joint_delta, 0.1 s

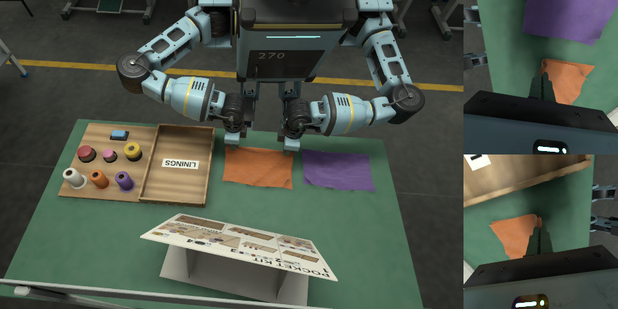R joints 110 49 -104 128 78 -78 -2, 377 -191 54, 1 0 -100, -99 13 0, 2. L joints 101 15 -92 106 77 -88 -7, 402 1 53, 0 -1 -100, 99 -14 1, 2. Torso joints 434. Base. Camera 946 -206 920, -52 1 -85, 1 100 0

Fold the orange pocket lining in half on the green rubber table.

R471499483523455510533502 L477505481529471510528498 B500500500
